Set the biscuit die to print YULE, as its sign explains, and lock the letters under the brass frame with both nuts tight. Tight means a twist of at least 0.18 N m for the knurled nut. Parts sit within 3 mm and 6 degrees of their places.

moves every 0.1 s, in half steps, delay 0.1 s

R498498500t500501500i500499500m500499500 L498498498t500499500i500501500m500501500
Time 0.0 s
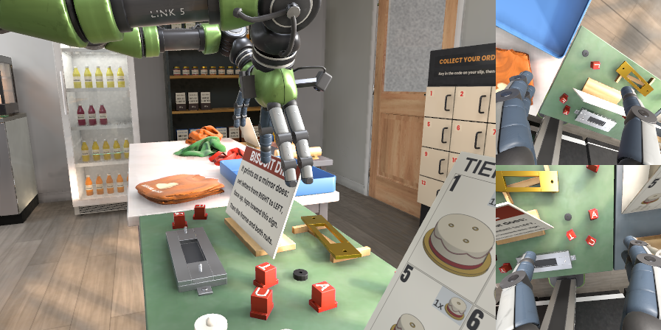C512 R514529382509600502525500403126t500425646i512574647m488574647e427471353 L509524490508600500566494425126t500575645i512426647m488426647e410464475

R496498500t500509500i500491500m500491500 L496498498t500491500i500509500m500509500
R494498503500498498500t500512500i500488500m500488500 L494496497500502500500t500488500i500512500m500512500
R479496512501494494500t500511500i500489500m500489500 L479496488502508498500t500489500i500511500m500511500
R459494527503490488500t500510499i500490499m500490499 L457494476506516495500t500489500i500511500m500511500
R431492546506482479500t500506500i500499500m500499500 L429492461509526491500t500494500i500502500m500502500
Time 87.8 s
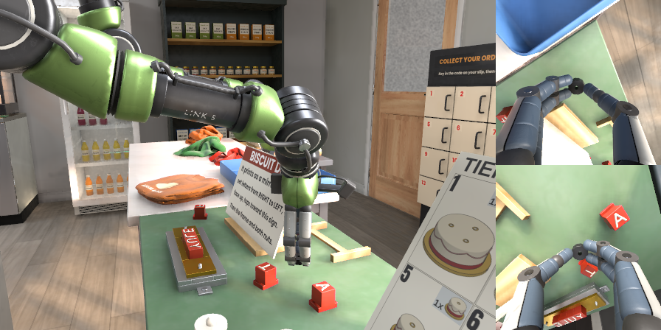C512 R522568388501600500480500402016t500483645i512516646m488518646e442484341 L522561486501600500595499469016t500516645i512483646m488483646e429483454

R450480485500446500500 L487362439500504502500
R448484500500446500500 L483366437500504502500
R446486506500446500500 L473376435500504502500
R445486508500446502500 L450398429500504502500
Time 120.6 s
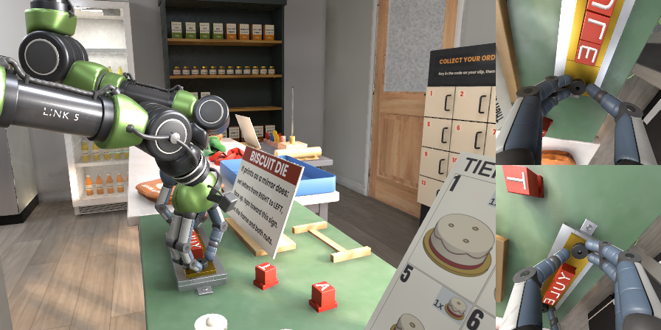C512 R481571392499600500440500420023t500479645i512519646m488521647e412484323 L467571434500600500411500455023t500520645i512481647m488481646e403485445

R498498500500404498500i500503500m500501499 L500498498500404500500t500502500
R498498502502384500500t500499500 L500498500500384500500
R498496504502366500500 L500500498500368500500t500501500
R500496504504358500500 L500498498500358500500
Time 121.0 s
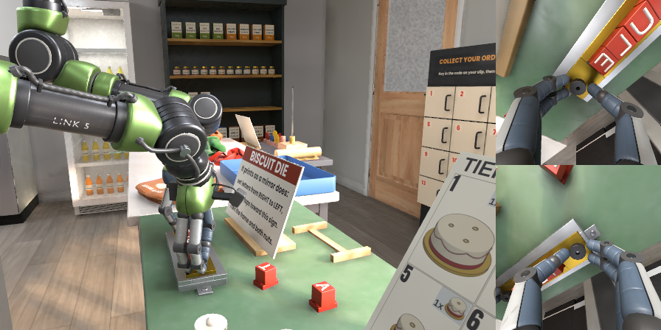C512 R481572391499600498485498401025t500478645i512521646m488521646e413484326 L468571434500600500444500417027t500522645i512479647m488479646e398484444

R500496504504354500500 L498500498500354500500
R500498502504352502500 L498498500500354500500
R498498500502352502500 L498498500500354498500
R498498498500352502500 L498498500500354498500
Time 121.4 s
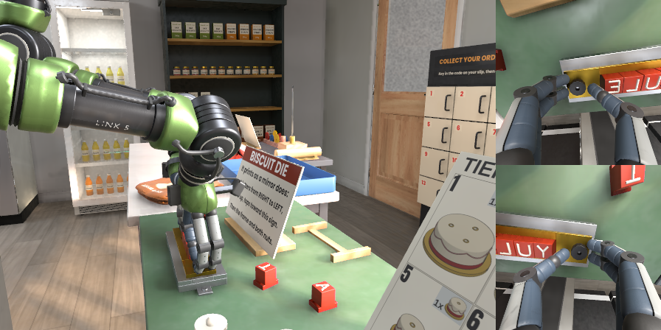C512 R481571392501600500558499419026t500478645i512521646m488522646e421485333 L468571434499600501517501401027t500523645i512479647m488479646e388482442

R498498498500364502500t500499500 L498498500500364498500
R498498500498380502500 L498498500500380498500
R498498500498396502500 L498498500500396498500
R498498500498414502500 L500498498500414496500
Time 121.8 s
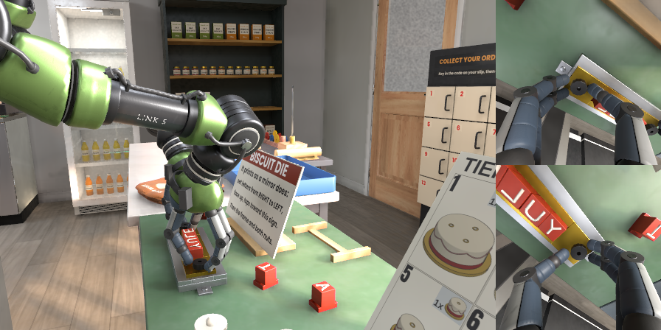C512 R481571391501600500597500476027t500477645i512521646m488522646e431485339 L468571434498600501577502436027t500523645i512479647m488479646e377479443

R498498498500438500500 L502498496500440496500
Rt500504500i500496500m500496500 L502498496500466496500t500495500i500506500m500505500
R498498498500486500500 L502498496500486498500
R498500498500510500500m500496500 L498498498500508500500
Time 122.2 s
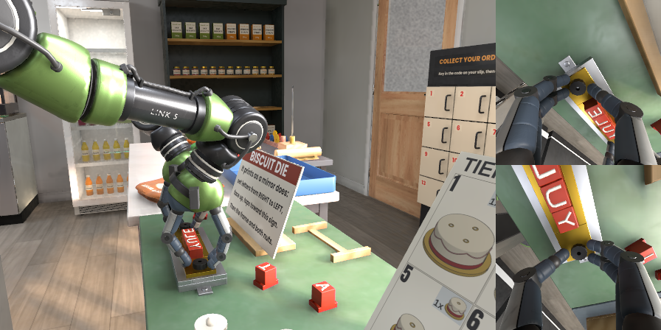C512 R480571392500600500600500509024t500479645i512520646m488520646e435484343 L468571434500600500593500464023t500521645i512481647m488481647e374478448

R498500500500538500500t500504500i500496500m500496500 L498500498500538500500t500501500i500506500m500505500
R500500500500564500500t500499500i500496500m500496500 L498500500500564500500t500498499i500502499m500501499
R500500500500584500500m500495500 L498500498500584498500t500494498i500504498m500503499
R500498500500606500500t500501500i500501500m500499500 L500498496500606498500t500490497i500504498m500503499
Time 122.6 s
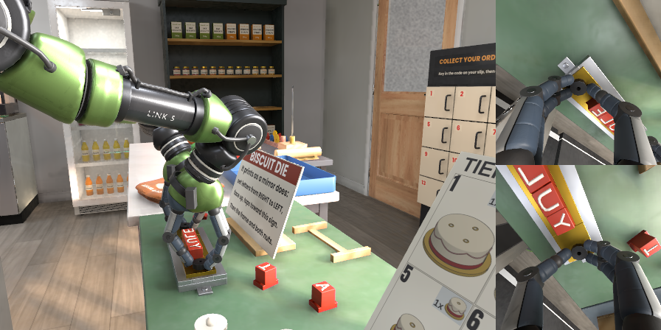C512 R481571392500600500599500489019t500480645i512516646m488517647e434485342 L468571434499600501585501447019t500521646i512485647m488484646e375478446

R498498500500624500500t500507499i500499500m500497499 L500498496498624498500t500489496i500504498m500504498
R498498500500638500500t500511497i500496498m500496498 L500498496498638498500t500489496i500505498m500505498
R498498500502644500500t500508498i500497499m500496498 L498498498496646500500t500489496i500506498m500506498
R498498500502646500500t500507497i500496499m500495498 L498496498498648500500
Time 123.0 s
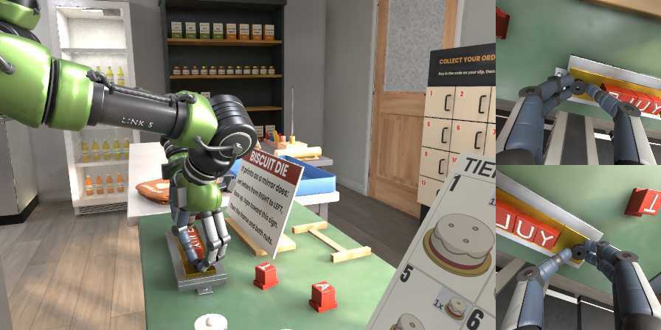C512 R481571392500600499573499432017t500482645i512515646m488517647e427485337 L468572434500600501536501407017t500518645i512485646m488484646e381480442

R500498500502648500500t500508497i500496499m500494498 L498496500498648500500t500491497i500506498m500505498
R500498498502648500500i500494498m500492497 L498496500498648502500t500493498i500505499m500505499
R498498498502644498500t500509497 L498498500498644502500t500491497i500506498
R498498498502630498500 L498496500498630502500t500490497m500506498
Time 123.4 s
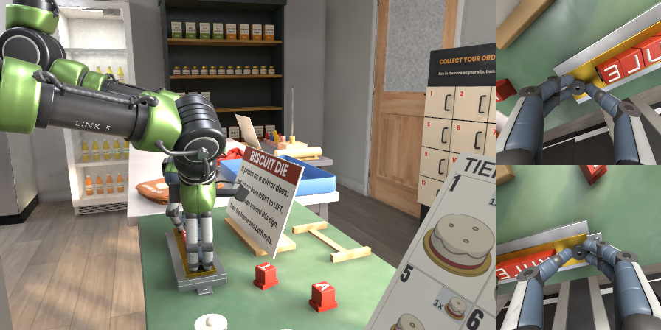C512 R481571392499600499503499400016t500482645i512515646m488517646e417485330 L468572434501600501459501409017t500518645i512485646m488484646e393483443

R498498500502614498500 L498496500500614502500i500507497
R498498500502598498500t500510496 L498498500500598502500
R498498502502568496500 L498498500500570502500t500491497i500506498m500505498
Lt500490496m500506498
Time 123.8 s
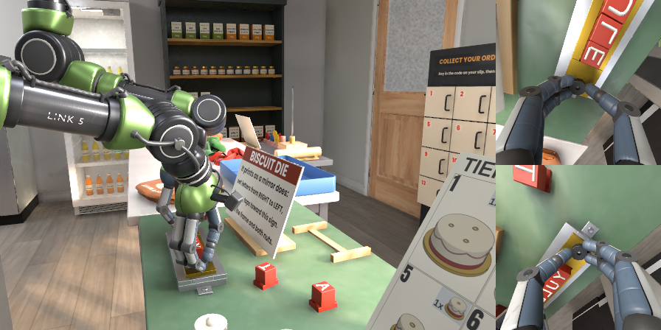C512 R481571391499600499445499416016t500482645i512515646m488516646e412484324 L467572434500600500414500448016t500518645i512485646m488484646e401485445

R498498502502516498500 Lt500493498i500504499m500504499
hold
hold
Lm500505498
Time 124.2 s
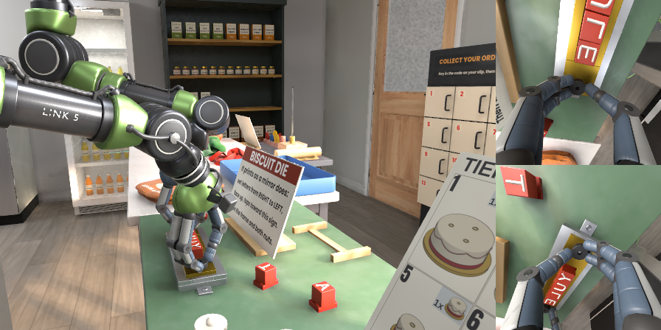C512 R481571392499600501436500423016t500483644i512516646m488517646e412484323 L467571434500600500409500459017t500518645i512485647m488484646e403485445

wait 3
L498498502
hold
hold
Rt500506498i500494498m500494498 Lt500494498i500503499m500503499
Rt500502499i500498499m500498499 Lt500498500i500501500m500501500
Rt500499500i500501500m500501500 Lt500501500i500499500m500499500
Rt500498500i500502500m500502500 Lt500502500i500498500m500498500
R498498500t500497500i500503500m500503500 Lt500503500i500496500m500496500
hold
Rt500499500 Lt500502500
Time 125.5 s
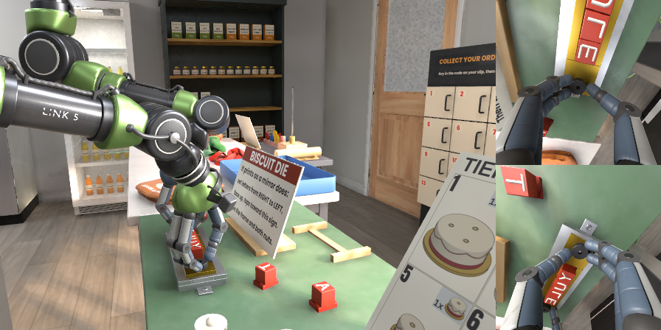C512 R481571392499600501436500423020t500481645i512518646m488519646e412484323 L467571434500600500409500459022t500521646i512483647m488482646e403485445

Li500497500
R498500498498496498500 L498498498500496500500m500499500
R498500498498472500500t500499500i500501500 L500498498500472500500
R498500498498446500500i500502500 L500500498500446500500
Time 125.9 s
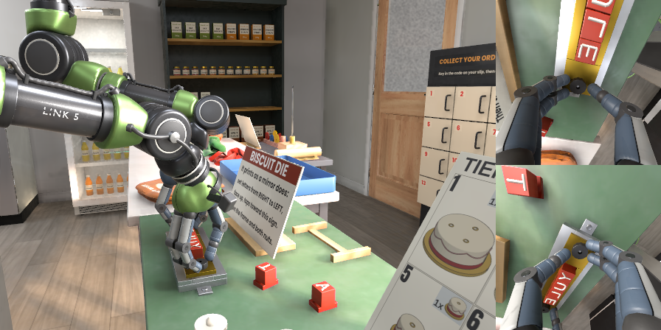C512 R481571392500600500436500423023t500480645i512519646m488521646e412484323 L467571434500600500409500458026t500523646i512479647m488480646e403485445

R498500500500422500500t500498501 L500500500500422500500
R498498502502398500500m500501500 L498500500500398500500
R498498502502378500500 L500498500500378498500
R498496504504362500500 L498498498500364500500
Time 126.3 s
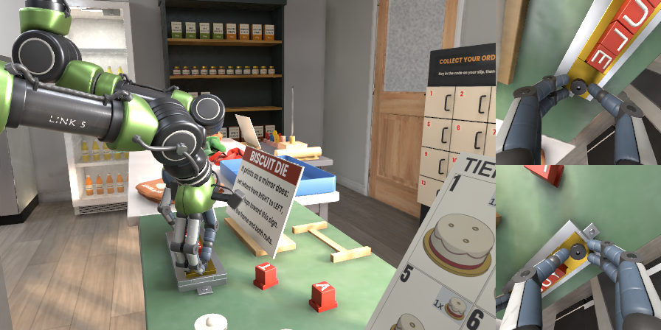C512 R481572391499600498473498404026t500478645i512521646m488521646e412484325 L468571434500600500434500425027t500523646i512478647m488479646e400485444

R498496504504354500500 L500498498500356500500
R498496504504352500500 L498498498500354500500
R500498502502352502500 L498498500500354500500
R500498500500352502500 L498498500500354498500
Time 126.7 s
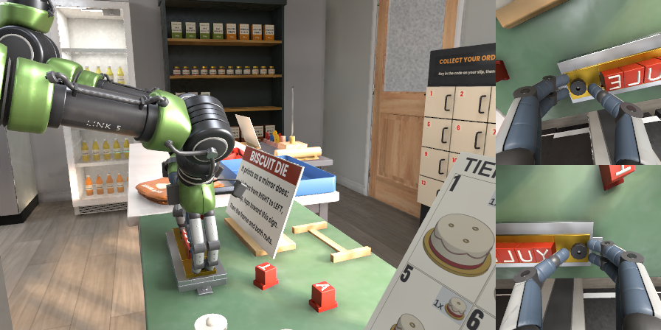C512 R480571392501600499546499411026t500478646i512521646m488522647e419485331 L468571434499600501503501400027t500523646i512478647m488479646e390483442

R500498498500354502500 L498498500500356498500
R498498498500368502500 L498498500500368498500
R498498498500384502500 L498498500500384498500
R498498500498398502500 L500498500500398498500
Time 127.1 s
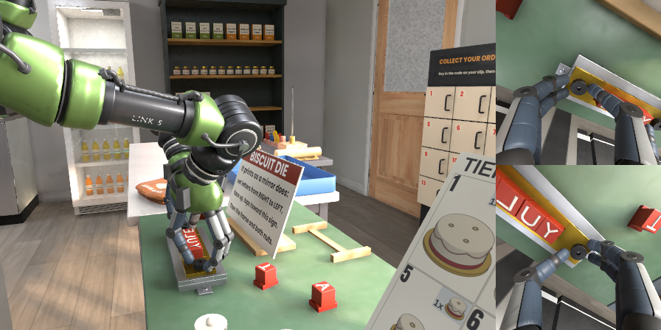C512 R481571391501600500594499467026t500478646i512521646m488522647e430485338 L468571434498600501570502429027t500523646i512478647m488479646e379479443

R498498500498422502500 L502498498500422496500
R498498500498448500500t500502500i500499500m500499500 L504498498500448496500i500502500m500501500
Rt500505500i500496500m500495500 L502498496500474496500i500506500m500505500
R498500498500494500500t500505500 L500498496500494498500
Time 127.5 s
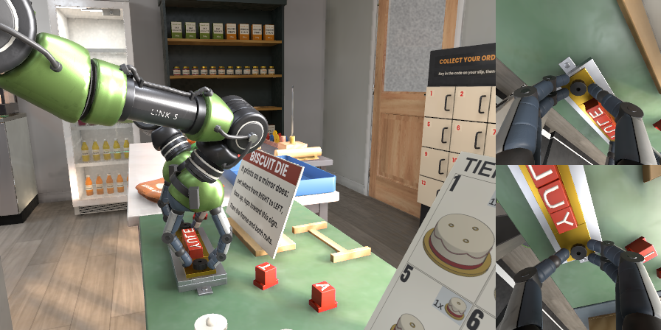C512 R481571392500600500600500507025t500478646i512521646m488521646e435484343 L468571434499600500593501462027t500523646i512479647m488479646e375478448

R498500498500520500500t500505500i500496500m500495500 L498500498500520500500i500506500m500505500
R498500498500550500500t500499500i500496500m500495500 L498500498500548500500i500506500m500505500
R500500500500572500500t500499500i500496501m500499500 L498500498500572500500i500506500m500505500
R500500500500594500500i500496500 L500498498500594498500i500506500m500499500
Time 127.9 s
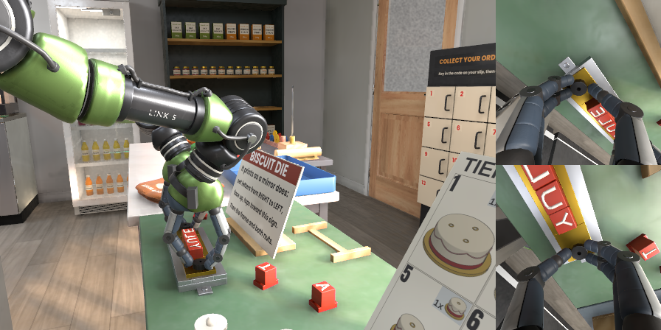C512 R480571392500600500600500495019t500481646i512517646m488517647e434485342 L468571434499600500588501452021t500523646i512486647m488485647e375478447

R500498500500614500500t500505499i500499500m500497499 L502498496498614498500t500499500i500502500m500501500
R498498500500630500500t500509497i500497498m500494498 L504498496498632498500t500495499i500504498m500503499
R498498500502640500500t500513495i500495497m500491496 L502498496498642498500t500490497i500507497m500507498
R498498500502644500500i500493497m500490497 L502498498498646498500t500489496i500510496m500508497
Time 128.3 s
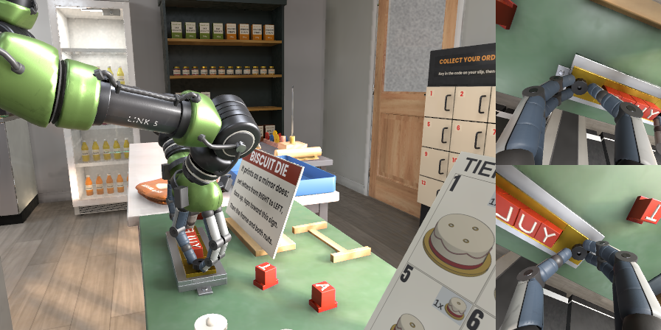C512 R481571392500600499580499440017t500482646i512515646m488517647e429485338 L467571434500600501546501411018t500521646i512487648m488486647e380480442

R500498500502646500500 L500498498498648500500i500510496m500508497
R500498498502648500500m500490497 L500498498498648502500t500491497i500512495m500509497
R498498498502648500500t500510497 L498498498498648502500
R498498498502640498500 L498498498498640502500
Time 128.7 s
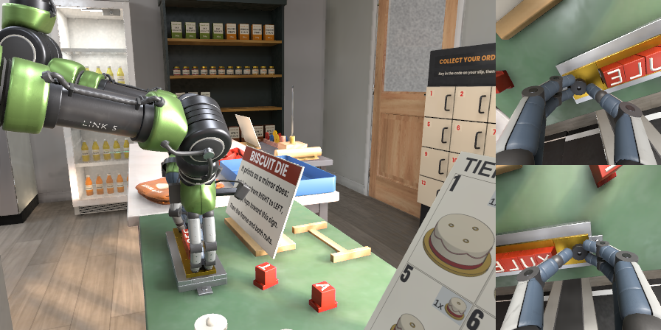C512 R481571392500600499525499403016t500483645i512515646m488517647e418485331 L468572434501600501480501402016t500520645i512487647m488487646e391483442

R498498498502624498500 L498496498500624502500
R498498500502608496500 L496496498500610504500
R498496500504586496500 L496496498500588504500
R498496502504556496500 L496498498500558502500
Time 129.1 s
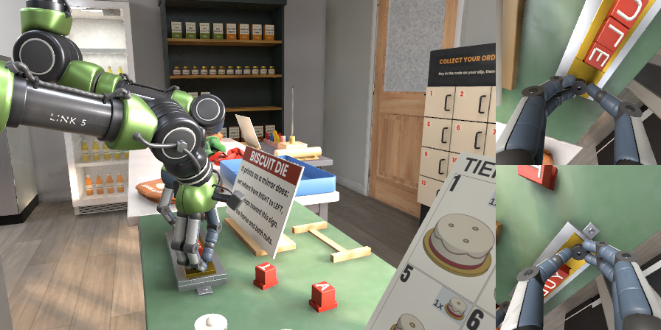C512 R481572391499600499451498413016t500482645i512514646m488516647e412484325 L468571434501600500418501442016t500520645i512487647m488487646e400485444

hold
hold
hold
hold
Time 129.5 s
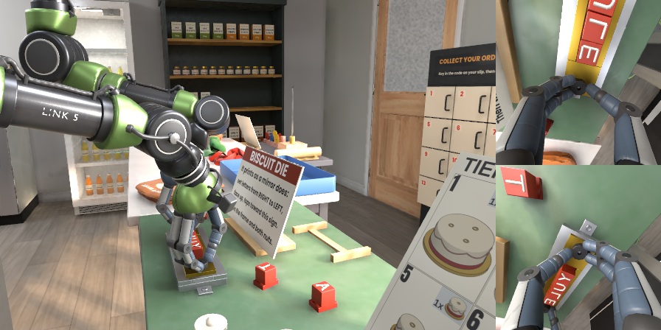C512 R481571391500600501436500423015t500483645i512515646m488516647e412484322 L468571434500600499409500458016t500520645i512487647m488487647e403485445

hold
Rt500506498i500496499m500494498 Lt500495499i500506498m500505498
Rt500501500i500499500m500499500 Lt500499500i500501500m500501500
Rt500499500i500501500m500501500 Lt500501500i500499500m500499500
Rt500497500i500502500m500502500 L496498500t500503500i500498500m500498500
Rt500496500i500504500m500503500 L496498500502500500500t500504499i500497499m500497499
Rm500503500 Lt500503500
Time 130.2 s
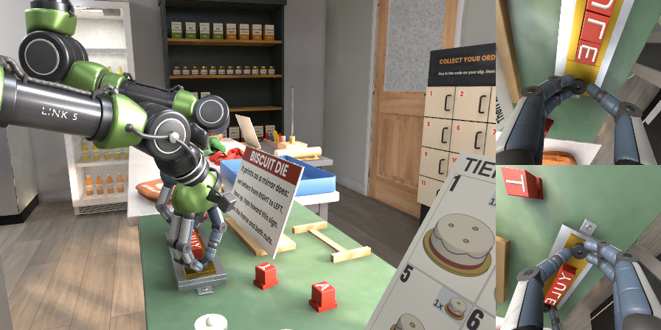C512 R481571392500600501436500423019t500481646i512517647m488518647e412483322 L468571434500600499409500459020t500521645i512484648m488484647e403485445

Lt500500499i500498499m500498500
Rm500502500 Lt500498500
Ri500501500 Lm500499500
Li500496500m500497500
R498500498500488500500i500501500 L500500500500488500500t500500501
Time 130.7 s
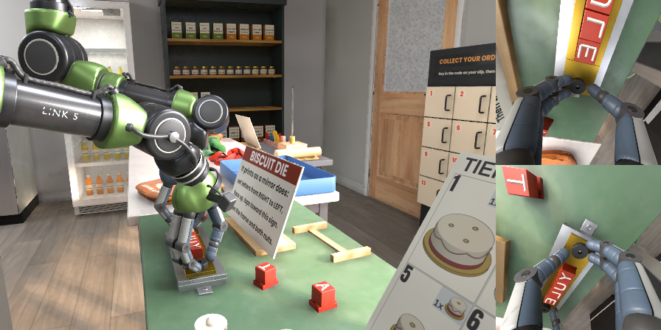C512 R481571392500600500436500423026t500478646i512520647m488522647e412484323 L467571434500600500409500459023t500522645i512482647m488482647e403485445

R496500498498462500500t500499500 L500500500500462500500i500497500
R498500498498436500500m500500499 L500500500500436500500
R498500500500412500500 L498500500500412500500
R498498502502388500500 L500498498500388500500
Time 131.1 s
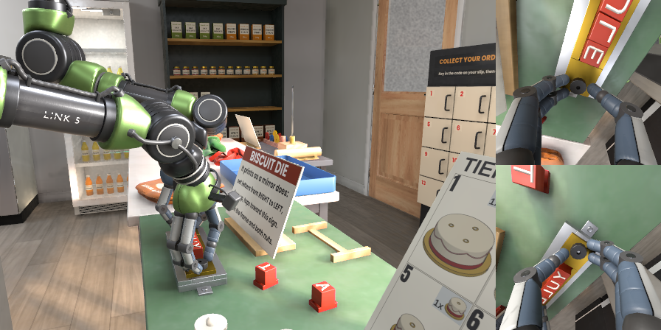C512 R481571391500600499453499412027t500477646i512521647m488522647e412484323 L468571434500600500419500441027t500522645i512478647m488479647e402485445

R498498504502370500500 L498498498500372500500
R498498504504358500500 L498498498500360500500
R500498504504354500500 L498498500500356500500
R500498502504352502500 L500498500500354500500
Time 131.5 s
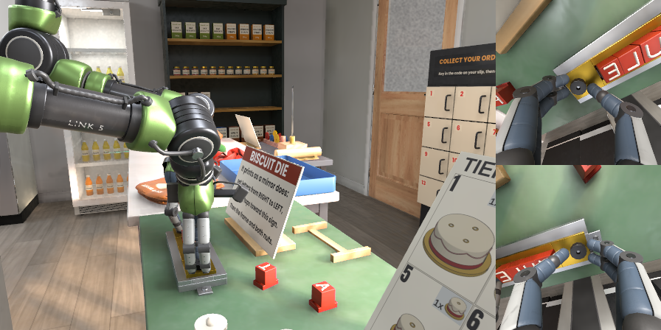C512 R481572391500600499517499401027t500477646i512521647m488522646e416485329 L468571434500600501472501404027t500522646i512478647m488479647e394484443

R500496502502352502500 L500498500500354500500
R498496500500352502500 L498500500500352498500
R498496500500360502500 L498498500500358498500
R498498498498374502500 L498498500500374496500
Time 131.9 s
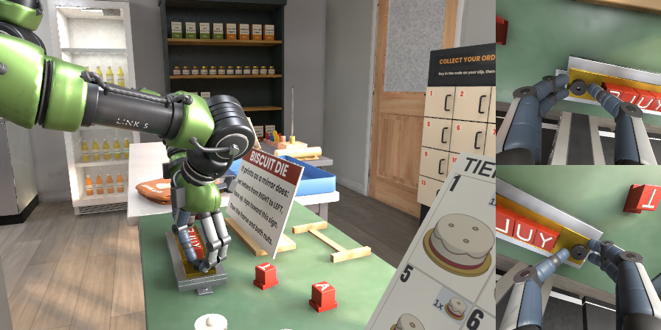C512 R481571392501600500582499442027t500477646i512521647m488522646e426485336 L468571434498600501548502412027t500522646i512478647m488479647e383481442

R498498498498390502500 L498498500500390496500
R498498498498406502500 L500498498500408496500t500501500
R498498500500432500500 L502498498500432496500
R498498500500458500500t500505500i500494500m500496500 L504498496500460496500t500499500i500506500m500505500
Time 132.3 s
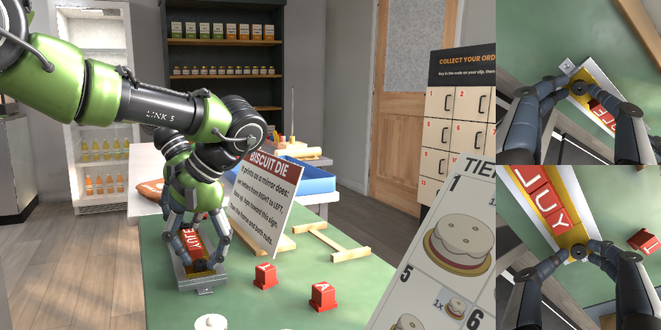C512 R481571391500600500600500497027t500477646i512521647m488522646e433485342 L467571435499600501589501454027t500523646i512478647m488479647e375478446

R498498500500484500500 Lt500499500
R498500498500504500500t500505500m500496500 L500498498500504498500m500505500
R498500498500532500500t500501500i500494500m500495500 L498500498500532500500i500506500
R500500498500558500500i500494499 L498500500500558500500i500506500m500500499
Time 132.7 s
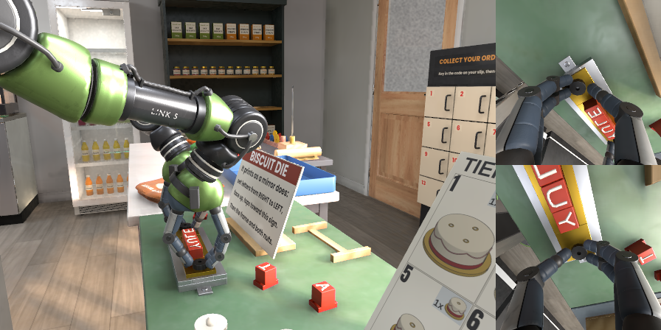C512 R480571392500600500600500507019t500481646i512516647m488518646e435484343 L468571434500600500593500463022t500522646i512484647m488482647e374478448

R500500500500580500500t500502499i500498499m500499500 L500500498500580500500i500506500
R498500500500602500500t500507498i500497499m500498499 L500498496498602500500i500506500m500499500
R498500500500622500500t500512496i500495498m500495498 L500498496498622498500t500497499i500502499m500502500
R498500500500636500500t500509497m500495498 L502498496498636498500t500493498i500505498m500505499
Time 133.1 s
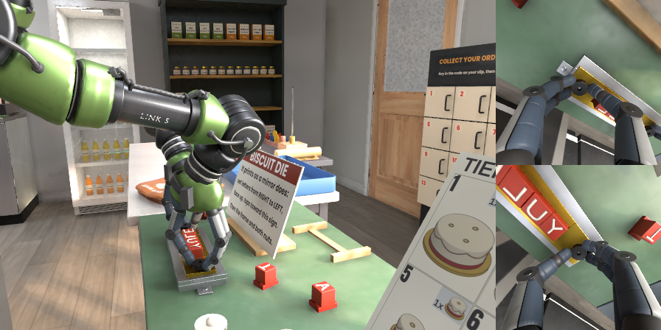C512 R481571392501600500594499466017t500482646i512514647m488517647e432485340 L467571435499600501570502428020t500522646i512488648m488482646e377479444

R500498498502644500500t500509497i500494498m500494498 L502498496498644498500t500489496i500508496m500509497
R500498498502646500500t500509496i500493497m500493497 L500498496498648500500t500492497i500507497m500505498
R500498498502648500500t500510496i500492497m500492497 L498498496498648500500t500495498i500506497m500503499
R498498498502648500500 L496496498498648502500t500494499i500507497m500504499
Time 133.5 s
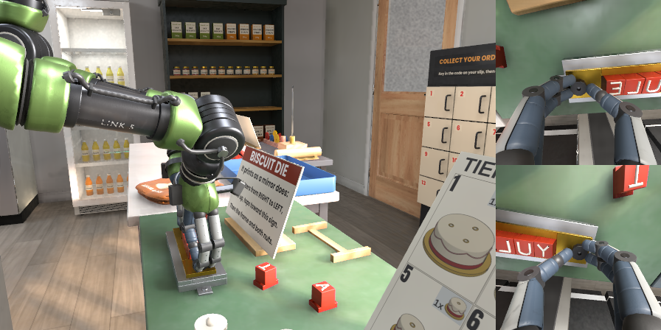C512 R481571392500600499545499411015t500483645i512514647m488517646e422485333 L468572434501600501501501400016t500520645i512488647m488485646e386482442

R498498498502646500500 L496496498498646502500t500493498i500508497m500505499
R496498498502632498500 L496496498498632502500
R496498498502618498500 L496496498498618502500
R496498500502602496500 L496498500500602502500m500505498
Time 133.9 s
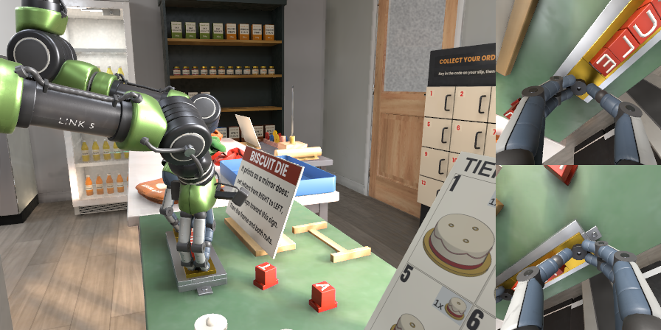C512 R481571391499600498472498404015t500483645i512514646m488516646e414484327 L468572434501600500433501426017t500520645i512488647m488486646e397484444

R496498502504574496500 L496496500500576502500
R496498502504544496500
R496498502502520498500 L496496500500520502500t500491497i500510496m500506498
hold
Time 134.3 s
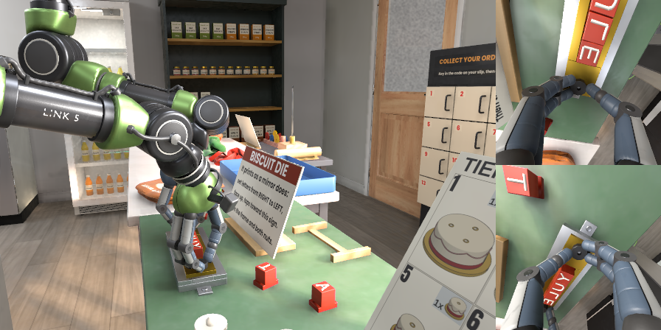C512 R481571391500600500437500422015t500483645i512514647m488516646e412484323 L468571434500600500409500458017t500520645i512487647m488486646e402485445

Lt500491497
Lm500507497
hold
Rt500509497i500493497m500494498 Lt500493498i500509497m500506498
Rt500504499i500497499m500498499 Lt500497499i500504499m500502499
Rt500499500i500501500m500501500 Lt500501500i500499500m500499500
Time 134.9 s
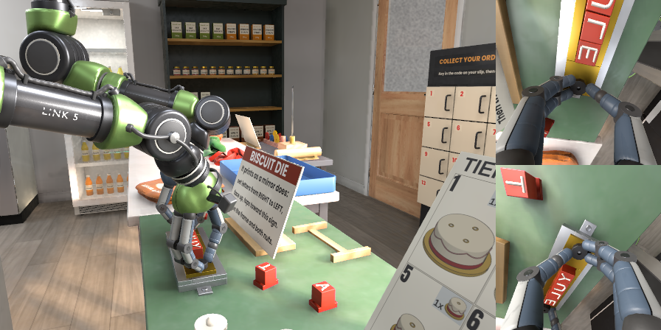C512 R481571391500600500436500423015t500483645i512514647m488517646e412484322 L468571434500600500409500460016t500520645i512487647m488485646e403485445

Rt500498500i500502500m500502500 Lt500502500i500498500m500498500
Rt500497500i500503500m500503500 Lt500503500i500497499m500497500
Rt500497500i500503500m500503500 Lt500503500i500498499m500497500
Rm500502500 Lt500501500
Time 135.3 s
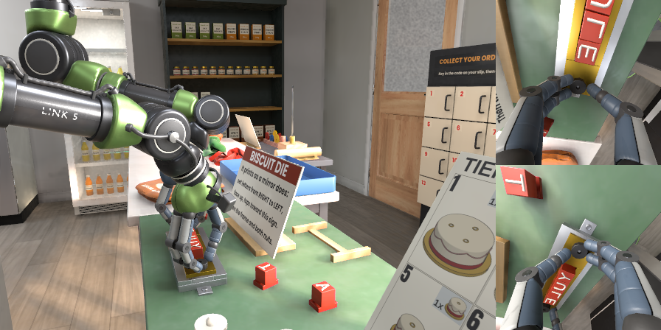C512 R481571392500600500436500423021t500480645i512517647m488519646e412483322 L467571434500600500409500459022t500522645i512484647m488483646e403485445

Rt500499500 L498500500t500498500i500499500
R500500500500498500500 L498500500500498500500t500498500
R500500498500478500500i500500499 L498500500500478500500
R498500498500450500500 L498500500500450500500
R498500498500426500500 L500500500500426500500
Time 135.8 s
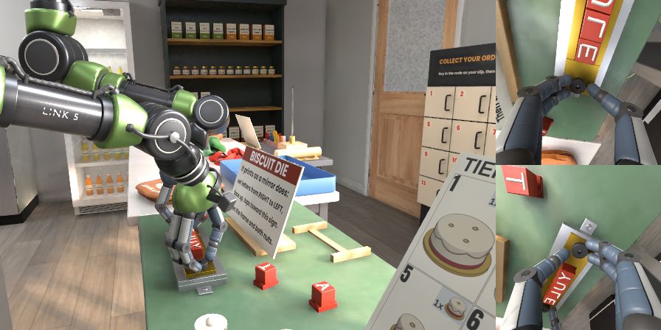C512 R481571392500600500438500422024t500479645i512519647m488520646e412484323 L467571434500600500410500457023t500521645i512482647m488481646e403485445

R498498500500402500500i500503500 L500498498500402500500
R498498502502382500500t500499500m500501500 L500498498500382500500i500499500m500499500
R500496504502364498500 L498498498500366500500i500496500m500498500
R498496504504356500500 L500498498500358498500
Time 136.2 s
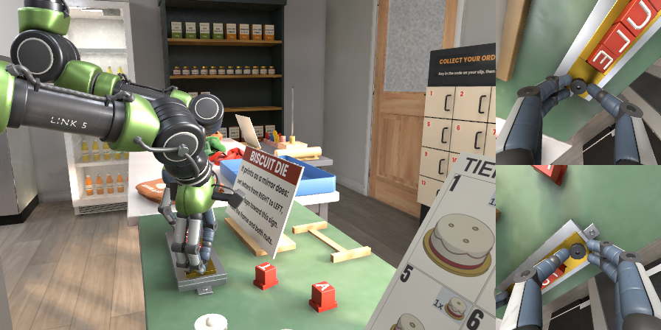C512 R481572391499600498478498403025t500478645i512521646m488520646e413484326 L468571434500600500438500422023t500521645i512482647m488481646e398484444

R500496504504352500500 L498498498500354500500m500499500
R498498502502352502500 L500498500500354500500
R498498500502352502500 L500498500500352500500
R498498500500354502500 L498500500500354498500t500501500
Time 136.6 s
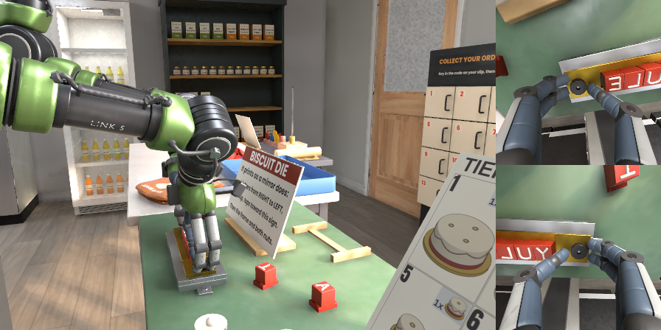C512 R481571392501600500552499414026t500478645i512522646m488521646e421485333 L468571434499600501509501400026t500521645i512479647m488479646e387482442

R498498500500364502500 L498500500500364498500
R498498500498380502500 L498498500500382496500
R498498498498396502500 L498498500500396496500
R498498498498416502500 L500498498500416496500
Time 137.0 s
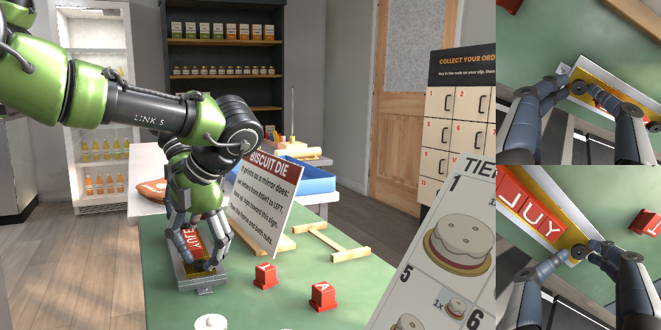C512 R481571392501600500593499464026t500478645i512522646m488521646e431485340 L468572434498600501568502427026t500522645i512478647m488479646e377479443

R498500498500442502500 L502500496500442496500
R500502500500468500500 L502502496500468496500
Lm500499500
hold
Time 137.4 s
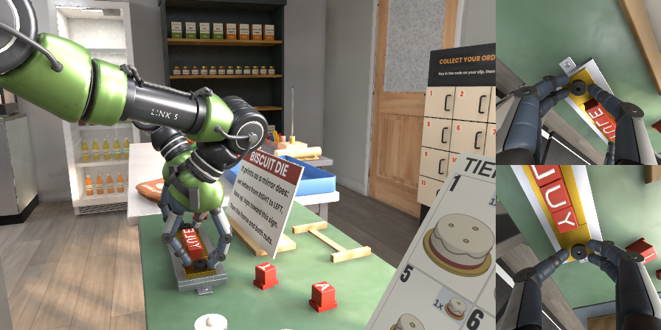C512 R480571392500600500600500508026t500478645i512522646m488521646e435484343 L468572434500600500593500463027t500522645i512478647m488479646e374478448

R498500498 L498500500500498500500
Rt500504500i500496500m500496500 Lt500496500i500506499m500504500
hold
Rt500504500i500496500m500496500 Li500503499m500504500
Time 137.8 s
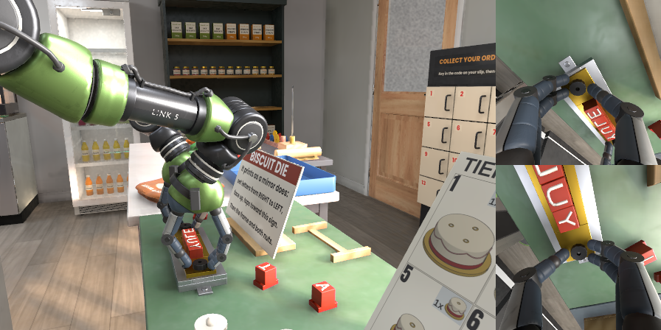C512 R480572391500600500599500510025t500478645i512521646m488521646e435484343 L468572434500600500594500466026t500522645i512479647m488479646e374478449

Rt500504500i500495500m500496500 L500500498t500501500i500500499m500504500
Rt500499500m500496500 Lm500504500
Rt500499500i500495500m500501500 Lt500501500i500501500m500499500
Rt500506498i500496499m500496499 Lt500487496i500511497m500509497
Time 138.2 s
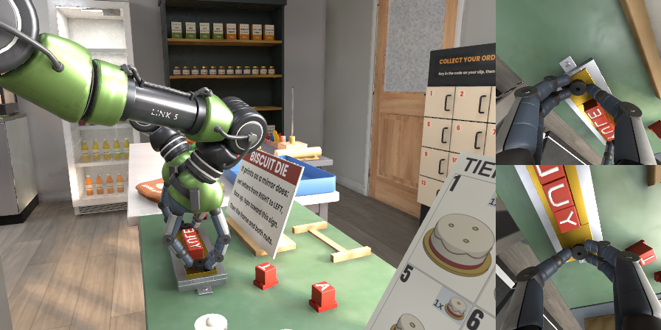C512 R480572391500600500599500510018t500481645i512516647m488517647e435484343 L468572434500600500594500466022t500521645i512480646m488483647e374478449

Rt500520492i500487495m500486495 Lt500474489i500520493m500519492
Rt500531484i500479490m500477490 Lt500471485i500523490m500523490
Rt500524488i500483492m500482492 Lt500479490i500515494m500519492
Rt500525488i500481492m500480492 Lt500478490i500516494m500521492
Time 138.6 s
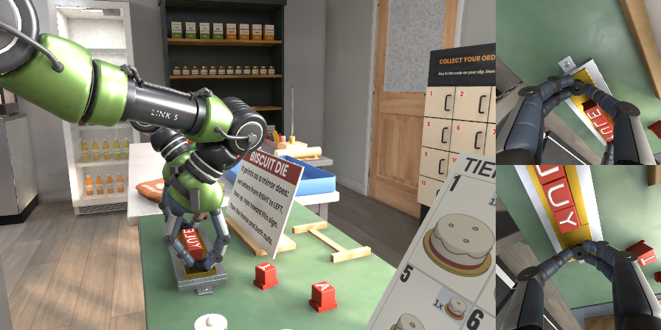C512 R480572391500600500599500510014t500484644i512514646m488516646e435484343 L468572434500600500594500466014t500516644i512486645m488484646e374478449

Rt500527486i500479490m500477490 Lt500477489i500517493m500522491
Rt500530483i500477488m500475488 Lt500473486i500520491m500524489
R500500500500502500500t500531482i500476488m500474487 L498500500500502500500t500472484i500521490m500526488
R500498500500516500500 L496500500500516500500t500470483i500522490m500527487
R502498500500542500500 L496500500500542500500
